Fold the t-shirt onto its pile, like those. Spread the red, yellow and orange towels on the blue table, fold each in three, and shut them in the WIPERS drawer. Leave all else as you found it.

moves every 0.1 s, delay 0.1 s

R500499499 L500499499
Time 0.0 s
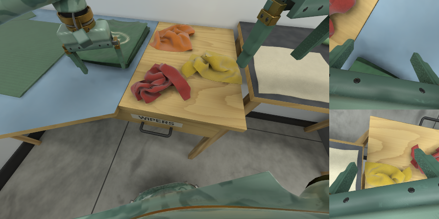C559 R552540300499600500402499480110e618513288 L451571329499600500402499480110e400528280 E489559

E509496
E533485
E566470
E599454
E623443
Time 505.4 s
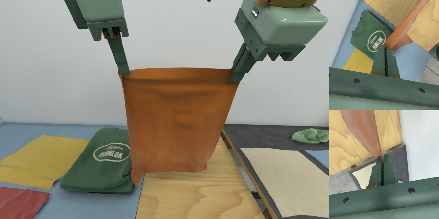C529 R537517315502587550503450587002e600493263 L478515317501593537531535412003e415497282 E503529

R500491495 L500491495501505503500e501489490
R499492495 L501492495500505503500e501486486
R499492496 L501492496500505502500e501483481
R500495497 Le500488486
R500498498 L500497498501501500500
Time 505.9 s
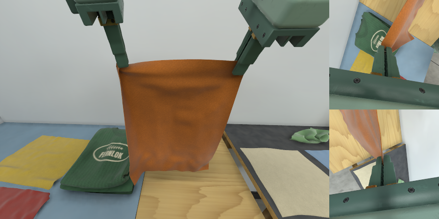C529 R536513313502587550504450587002e599491261 L479511315501593537521536409003e416490276 E503529

hold
hold
hold
hold
R500499498
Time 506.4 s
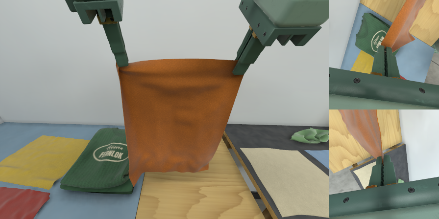C529 R536513313502587550504450587002e599490261 L479511315501593538521537409003e416489274 E503529

hold
hold
R500499499
hold
hold
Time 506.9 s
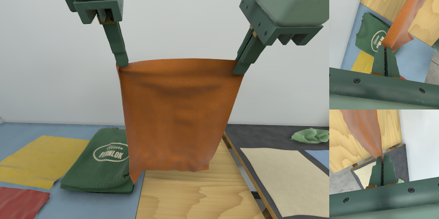C529 R536513312502587550504450587002e599490261 L479511315501593538521537409003e416489274 E503529

hold
hold
hold
hold
B500503502
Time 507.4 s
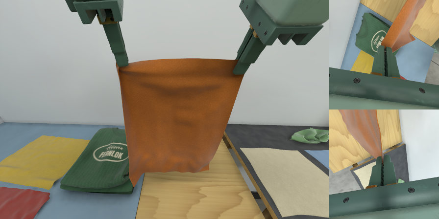C529 R536513312502587550504450587002e598490261 L479511315501593538521537409003e416489274 E503529

B499509507
B497518514
R497499499 B496526520
B495533526
B493540531
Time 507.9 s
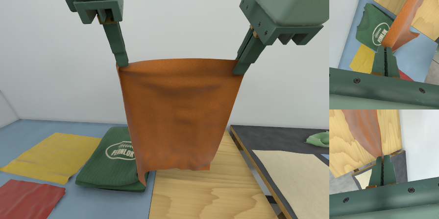C529 R536513312502587550504450586002e601490260 L479511315501593538521537409003e419489275 E503529

B492545535
B491549538
B491553541
B491555542
B491554542
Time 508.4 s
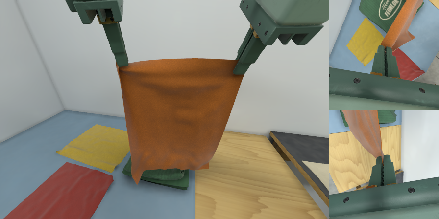C529 R536513312502587550504450587002e602490260 L479511315501593538521537409003e420489276 E503529

B491552541
B491550539
B492546536
B493541531
B494534526
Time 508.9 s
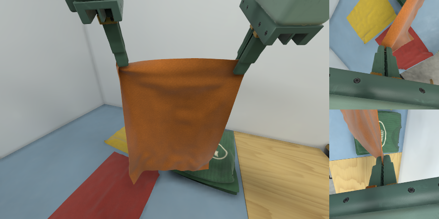C529 R536513312503587550504450586002e602490260 L479511315501593538521537409003e420489276 E503529

B496527521
B497519515
B499510508
B501505505
B505508510
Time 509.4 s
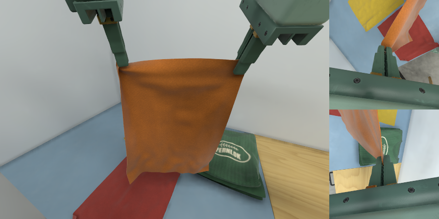C529 R536513312503587550504450586002e599490261 L479511315501593538521537409003e417490275 E503529

B508512516
B507511515
L496500501499500500500
B501501502
B501501501
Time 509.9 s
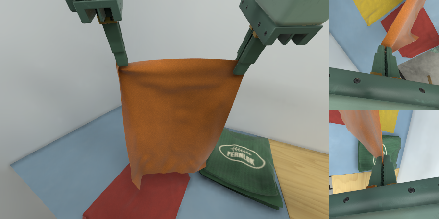C529 R536513312503587550504450587002e599490261 L479511315501593537521536409003e417489274 E503529

B502502502
B502503504
B503504506
B503505506
B503505507
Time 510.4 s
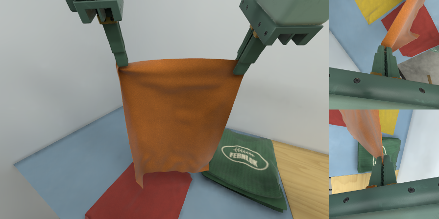C529 R536513312503587550504450586002e599490261 L479511315501593537521536409003e417489275 E503529

B504506508
B505507509
B505507510
B505508510
B505508510
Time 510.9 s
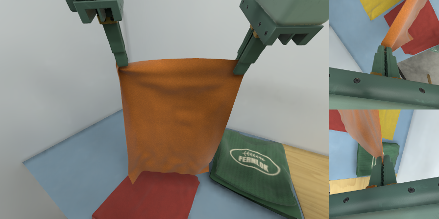C529 R536513312502587550504450587002e599490260 L479511315501593537521536409003e417489274 E503529

B505508511
B506509512
B506509512
B506509512
B506509512
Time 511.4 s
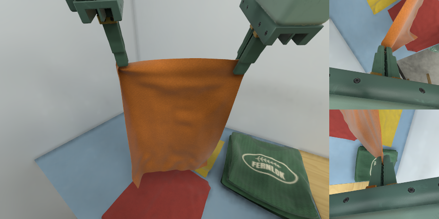C529 R536513312502587550504450587002e599490260 L479511315501593537521536409003e417489274 E503529

B505509512
B505509512
B506509511
B506508510
B505508510
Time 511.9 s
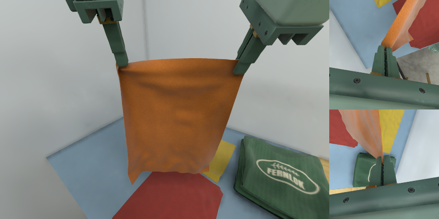C529 R536513312502587550504450586002e599490260 L479511315501593537521536409003e417489275 E503529

B504507510
B504506509
B504506508
B503506507
B503505506
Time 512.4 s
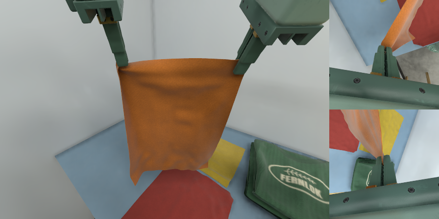C529 R536513312502587550504450586002e599490261 L479511315501593537521536409003e417489274 E503529

B503503504
B502502503
B501502503
hold
hold
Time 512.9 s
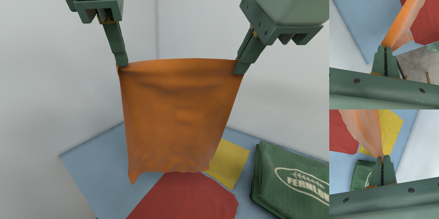C529 R536513312502587550504450587002e599490261 L479511315501593537521536409003e416489274 E503529

hold
B500501501
hold
B501501501
B502502502
